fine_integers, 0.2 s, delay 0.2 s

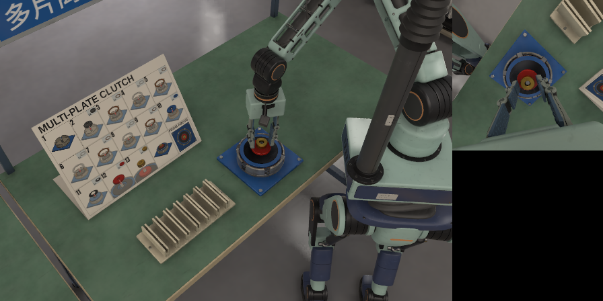R 86 390 101, 0 0 -100, -24 97 0, 45. Base. Camera -797 432 1130, 63 4 -78, 7 -100 0
8565,39015,10057,-3771,31171,-29,4474,0,0,0

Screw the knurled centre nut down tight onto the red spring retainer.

8578,39020,10047,-15992,27020,-21,4475,-22,7,0
